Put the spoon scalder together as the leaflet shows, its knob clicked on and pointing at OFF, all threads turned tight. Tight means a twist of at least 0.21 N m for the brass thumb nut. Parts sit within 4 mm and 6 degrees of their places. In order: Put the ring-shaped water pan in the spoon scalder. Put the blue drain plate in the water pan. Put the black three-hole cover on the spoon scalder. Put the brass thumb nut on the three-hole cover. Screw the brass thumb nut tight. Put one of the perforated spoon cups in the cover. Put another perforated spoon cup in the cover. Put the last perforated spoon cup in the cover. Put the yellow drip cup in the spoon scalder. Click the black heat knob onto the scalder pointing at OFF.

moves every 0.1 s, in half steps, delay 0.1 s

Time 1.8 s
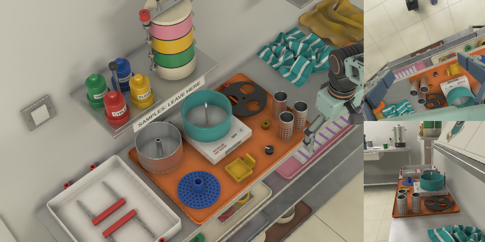C552 R572795458500600499416500446138e596690381

hold
B501498501
B505495503
B510489505
B515484507
B520478510
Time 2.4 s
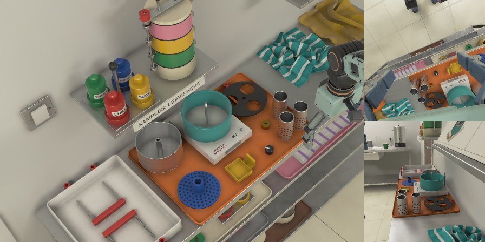C552 R572795461500600499416500445138e597690384

B524474512
B527470514
B529468515
B531466516
B533465517
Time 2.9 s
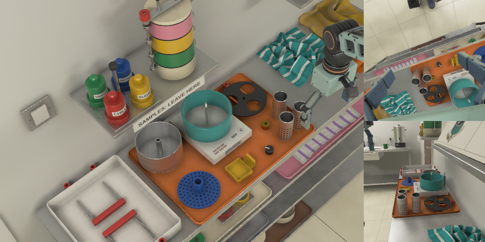C552 R572795480500600499419500441138e600690403

B533465517
B533465516
B532466516
B529468515
B526471514
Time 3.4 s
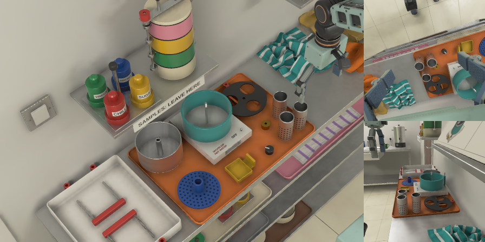C552 R570795503500600499423500436138e604690428

B523475512
B519480509
B514484507
B509490505
B504495503
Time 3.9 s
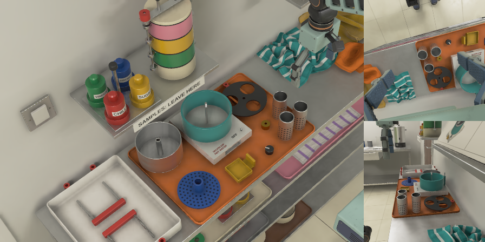C552 R569795517500600499425500433138e605690444

hold
hold
hold
hold
R483508496500500500460
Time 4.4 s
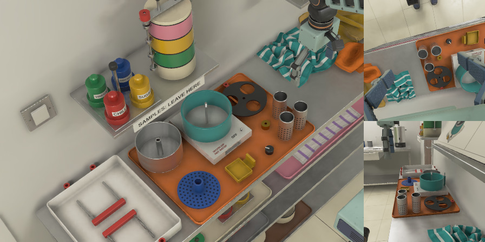C552 R568795517500600499426500433138e605690446

R461516490502500501460
R434526484506502502460
R413536479511504505460
R400540476514506507460
R399540475518508510460
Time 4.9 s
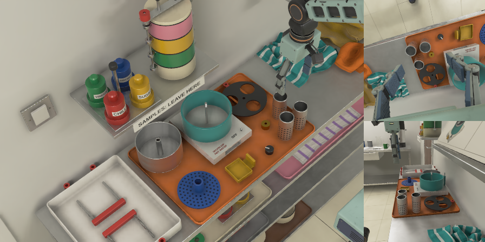C552 R553801514498600505424502435092e602690448

R397540473517508511465
R399538475517508511500
R400538476517508511500
R399538475517506511500
R399538475515506513500
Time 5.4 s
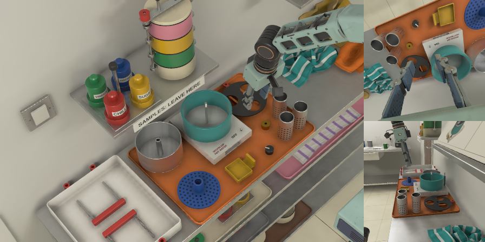C552 R525812507491597521419505441050e592693450

R400538473515506513500
R399538475517508511500
R399540475518508512500
R399540475517506514500
R400538476515506513500
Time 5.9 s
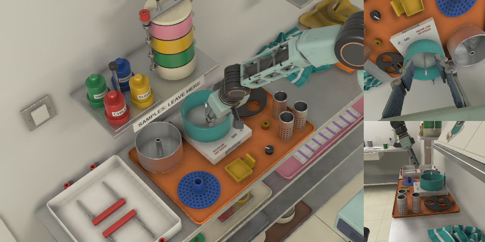C552 R498823500484592536415506448050e572700448

R402538477517506511500
R400540476518506512500
R399540475519506515500
R400538476518506517500
R409536481514506515500
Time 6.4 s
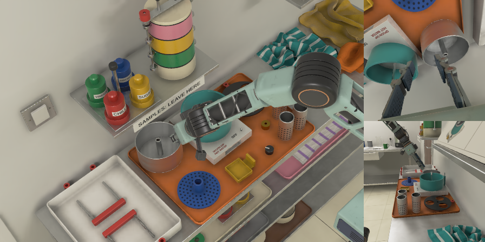C552 R471834493476583551412503453050e550714435

R425534490514504512500
R448530501509502508500
R473522508504500505500
R491510513
R498502506502500501500
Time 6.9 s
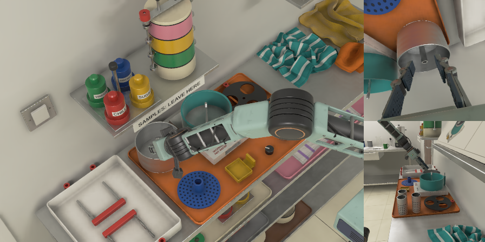C552 R456842491471576558410500456050e537729426

hold
R502500501
hold
hold
R499504509
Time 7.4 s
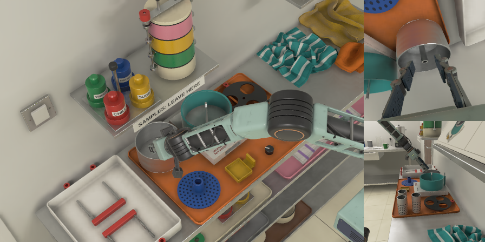C552 R456842492471576558410500456050e537730425

R495508518501500498500
R493516522e491514523
R491520520e490518522
R490526522
R490528522
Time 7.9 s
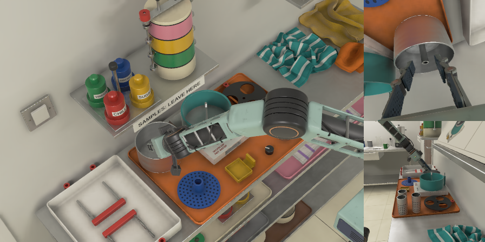C552 R454846497472576559410501456050e535733429

R490522518
R494516513
hold
R499502502
R500500500
